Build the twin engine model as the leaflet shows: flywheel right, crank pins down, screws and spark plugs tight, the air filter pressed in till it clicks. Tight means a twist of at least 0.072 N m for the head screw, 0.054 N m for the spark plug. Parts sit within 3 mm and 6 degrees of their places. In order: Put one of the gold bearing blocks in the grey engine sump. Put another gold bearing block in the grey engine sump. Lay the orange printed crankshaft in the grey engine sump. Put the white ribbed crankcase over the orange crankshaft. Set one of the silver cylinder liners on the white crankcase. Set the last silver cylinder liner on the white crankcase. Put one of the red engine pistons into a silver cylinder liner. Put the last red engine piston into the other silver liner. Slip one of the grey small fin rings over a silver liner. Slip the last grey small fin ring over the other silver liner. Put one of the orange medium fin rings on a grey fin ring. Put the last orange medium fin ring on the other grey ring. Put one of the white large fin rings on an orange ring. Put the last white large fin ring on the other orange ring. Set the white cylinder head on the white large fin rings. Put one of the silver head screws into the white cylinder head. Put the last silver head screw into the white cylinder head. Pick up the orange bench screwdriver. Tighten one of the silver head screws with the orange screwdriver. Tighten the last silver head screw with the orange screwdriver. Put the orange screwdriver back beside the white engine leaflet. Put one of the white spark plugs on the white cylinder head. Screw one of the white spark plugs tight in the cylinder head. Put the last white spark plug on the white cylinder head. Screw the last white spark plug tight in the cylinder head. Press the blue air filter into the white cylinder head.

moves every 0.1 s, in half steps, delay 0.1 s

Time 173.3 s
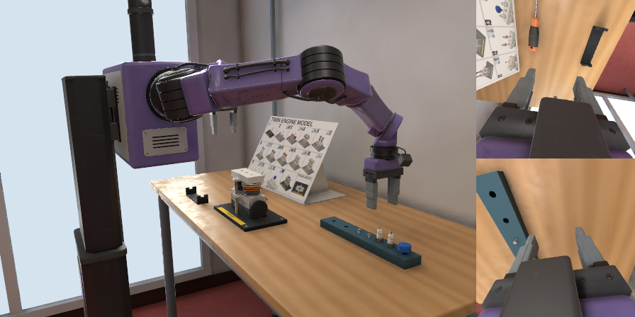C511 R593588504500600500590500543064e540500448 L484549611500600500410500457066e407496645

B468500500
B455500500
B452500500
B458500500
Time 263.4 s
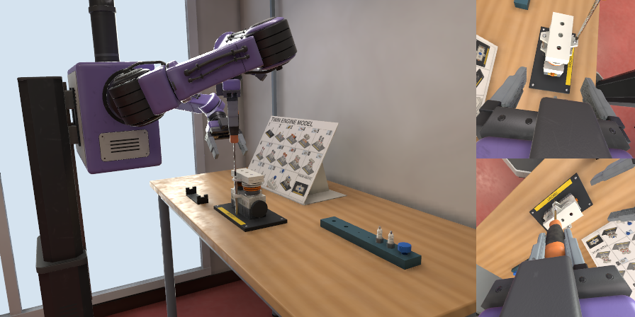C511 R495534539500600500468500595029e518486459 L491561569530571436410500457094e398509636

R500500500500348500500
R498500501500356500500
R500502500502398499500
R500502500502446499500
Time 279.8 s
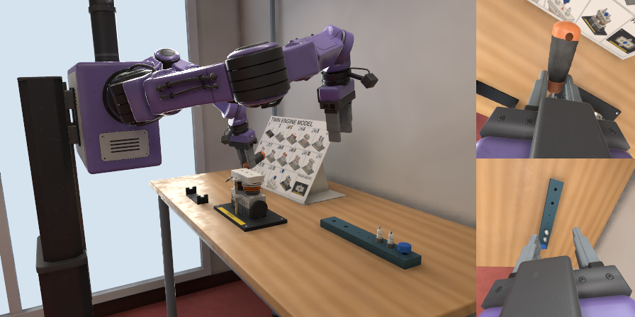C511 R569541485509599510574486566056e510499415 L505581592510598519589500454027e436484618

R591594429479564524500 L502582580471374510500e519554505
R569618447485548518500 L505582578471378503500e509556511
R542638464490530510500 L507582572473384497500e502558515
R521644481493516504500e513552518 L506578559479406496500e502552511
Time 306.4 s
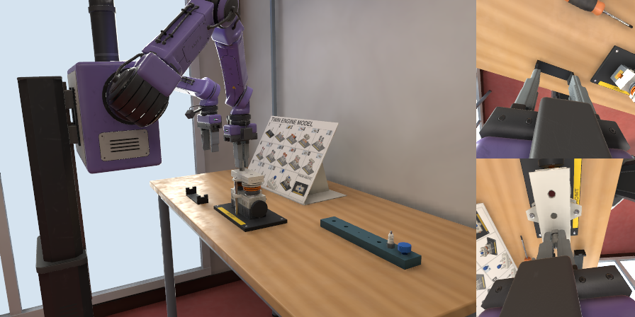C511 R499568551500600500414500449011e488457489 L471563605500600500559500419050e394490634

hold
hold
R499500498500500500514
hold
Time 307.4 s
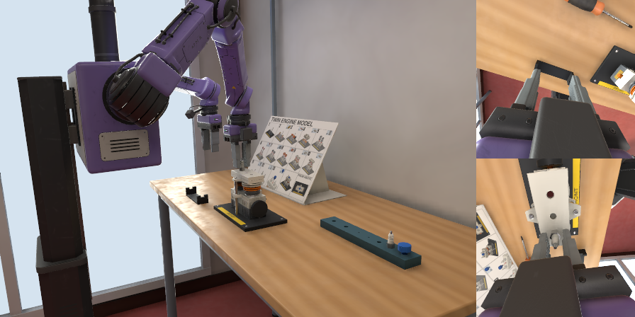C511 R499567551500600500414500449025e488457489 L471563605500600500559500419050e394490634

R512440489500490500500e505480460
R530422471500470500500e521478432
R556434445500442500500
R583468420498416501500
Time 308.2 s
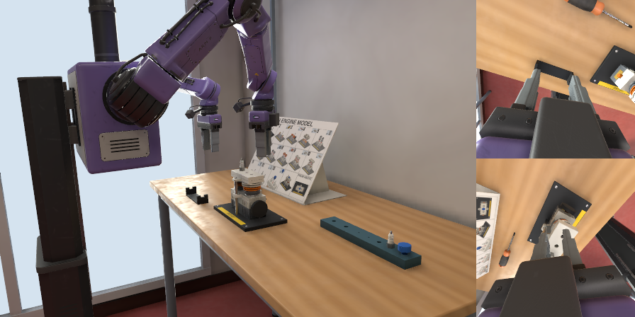C511 R523558528500600500481500402025e504460460 L471563605500600500559500419050e394490634

R610528391500386500500e553574384
R610528391499386498500e541576391
R613528391499386498500e530578400
R613528391499386498500e520576410
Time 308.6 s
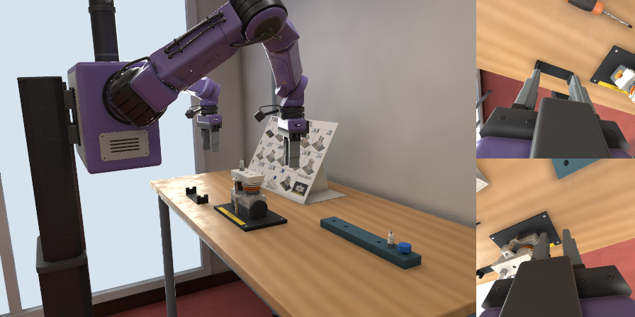C511 R542563510500600501546501411025e512473440 L471563605500600500559500419050e394490634

R612528390497386499500e512574421
R610526391497386499500e508570433
R610526391497386499500e505568444
R611526392500386500500
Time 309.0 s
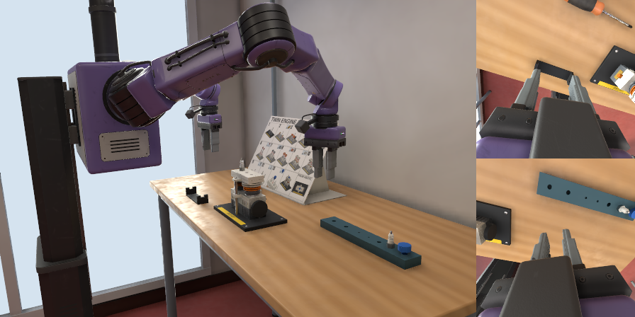C511 R560567492499600500591500459025e514485428 L471563605500600500559500419050e394490634

R613526391500384500500
R613526391500386500500
R602538400499394498500
R586556416499412498500
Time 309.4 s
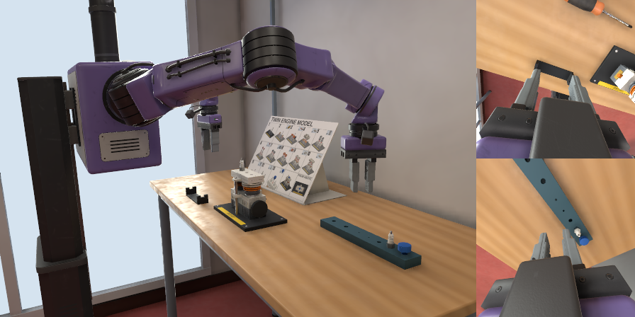C511 R576571476499600500599501515025e514494424 L471563605500600500559500419050e394490634

R561566442501436497500
R537562467501464497500e511540512
R516546488501484497500e507526508
Re504518502
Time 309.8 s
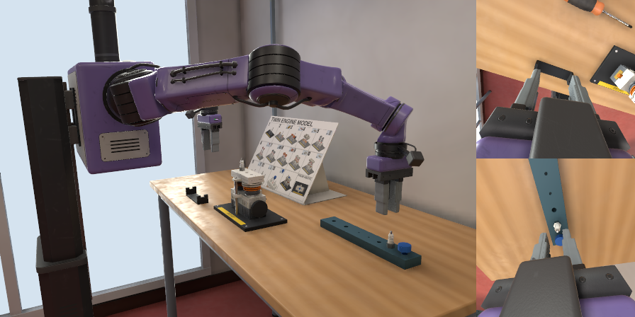C511 R584582468499600500590501543025e516501426 L471563605500600500559501419050e394490634

hold
hold
hold
hold
R503518489
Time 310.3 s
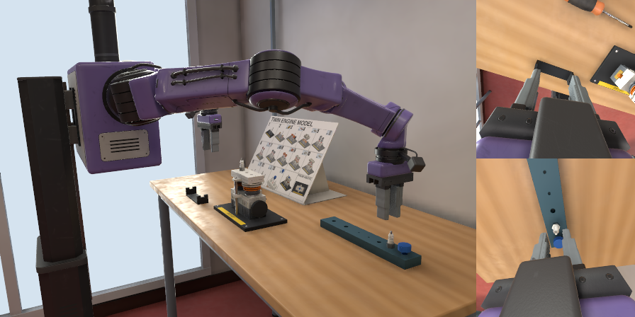C511 R584583468500600500590500543025e516502426 L471563605500600500559500419050e394490634

R505536481
R504556479
R504562486
R501560495
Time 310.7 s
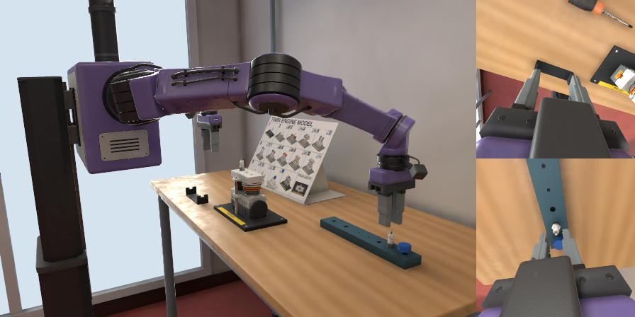C511 R585589466500600500590500543025e517505427 L471563605500600500559500419050e394490634

R501550497
R498532501
hold
R500504500
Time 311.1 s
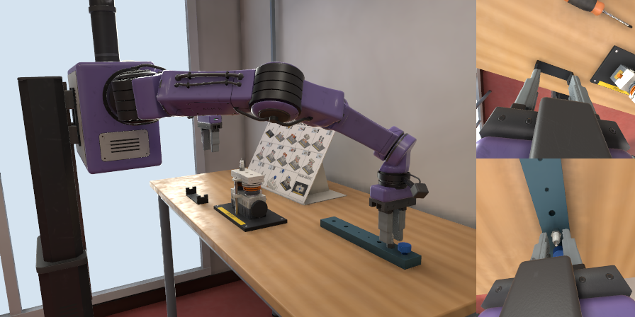C511 R585597465500600500590500543025e518508429 L471563605500600500559500419050e394490634

hold
hold
hold
R500500500500500500476
hold
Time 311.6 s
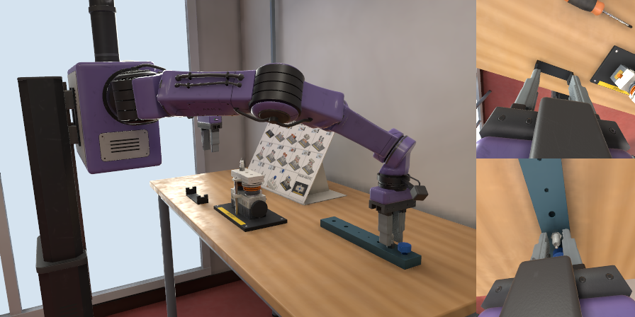C511 R585597465500600500590500543012e518508429 L471563605500600500559500419050e394490634

hold
hold
R498486501500498500500
R495464503500494500500
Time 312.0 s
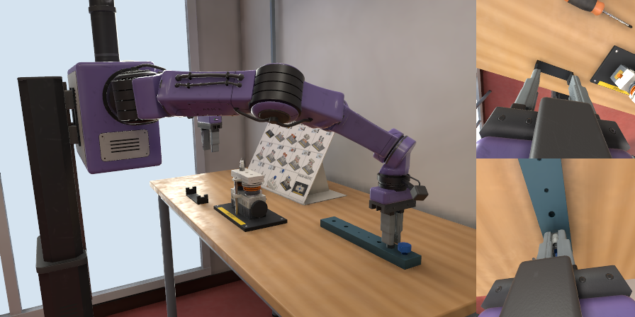C511 R585596465500600500590500543011e518508429 L471563605500600500559501419050e394490634

R475446521500472500500
R445442548500438500500e486472467
R418446575498406501500e488480470
R401452589498386501500
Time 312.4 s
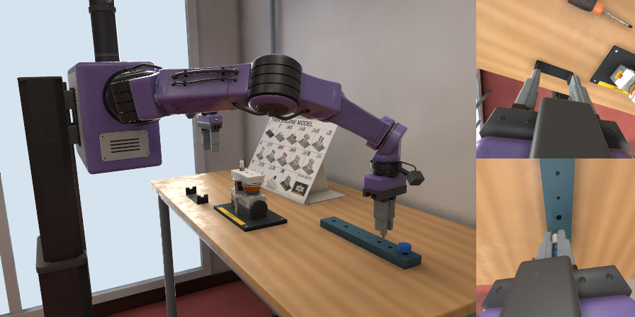C511 R576587473501600500569500573011e515503424 L471563605500600500559501419050e394490634

R395456595499378503500
R394458596501374502500
R394458596501374502500
R394458596501374502500e504492511
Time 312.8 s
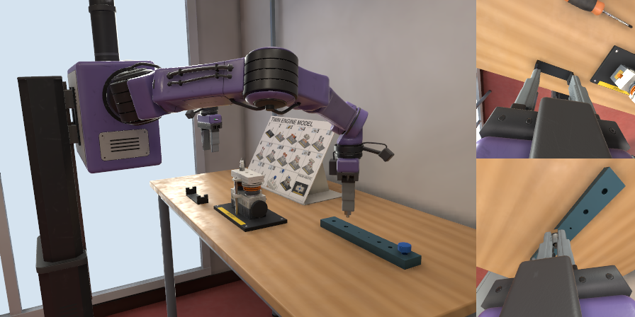C511 R559580489501600500503500600011e514500422 L471563605499600500559501419050e394490634

R392458597499376503500
R392458597499376503500
R394458596499376503500
R394458596501376502500e516488548
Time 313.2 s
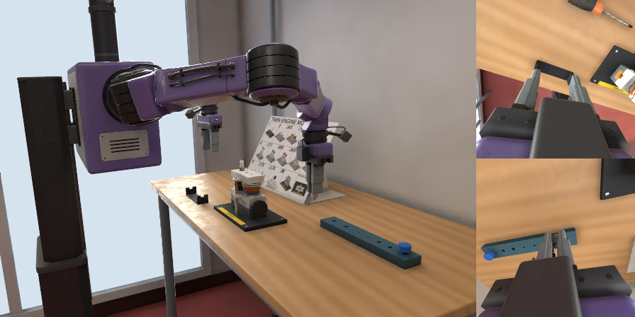C511 R543573504500600500443501582011e516498427 L471563605500600500559501419050e394490634

R394458596501376502500e519496561
R394458596501376502500
R394458596500376500500
R394458596500376500500e515492586
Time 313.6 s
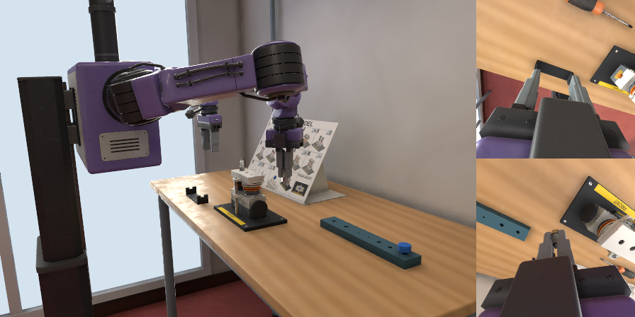C511 R525566520500600500403500523011e519497438 L471563605500600500559501419050e394490634

R398462591500382500500e511496588
R405470584499390503500e509506587
R425488566501412502500
R452512541501444502500
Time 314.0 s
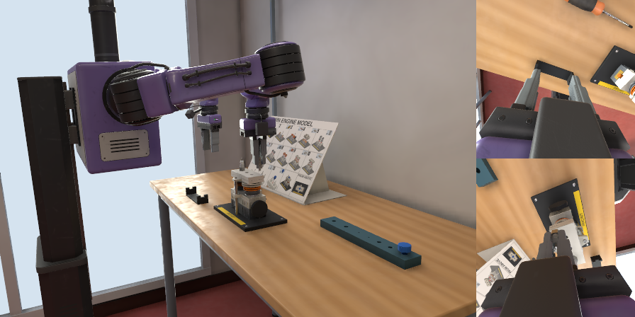C511 R509561534500600499409500459011e521496452 L471563605500600500559501419050e394490634

R479524519
hold
hold
hold
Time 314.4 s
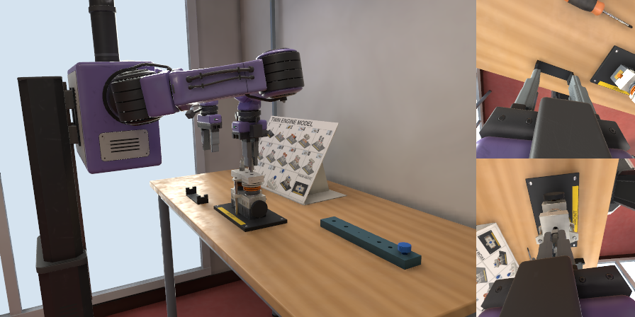C511 R506564537500600500414500449011e521499455 L471563605500600500559501419050e394490634

R499500498500500500500
hold
R500502500
R500506500
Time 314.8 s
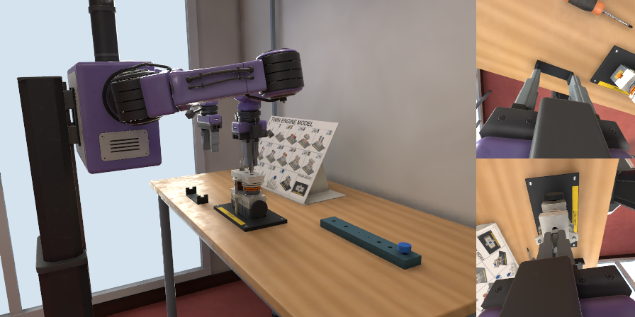C511 R506564537500600500414500449011e521499455 L471563605500600500559500419050e394490634

R500510500
R500512500
R500510500
R500510500
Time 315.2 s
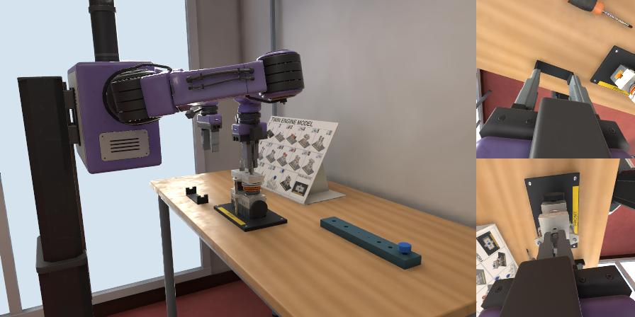C511 R506566537500600500414500449011e521500455 L471563605500600500559500419050e394490634

R500510500
hold
hold
hold
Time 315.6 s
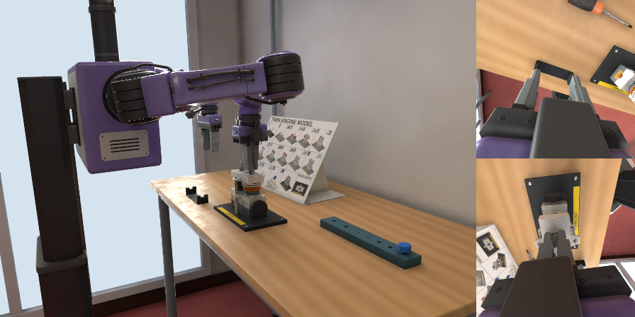C511 R506567537500600500414500449011e521500455 L471563605500600500559501419050e394490634

R500502500500548500500
R500502500500596500500e497474502
R500502500500632500500
R500502500500644500500e493460504
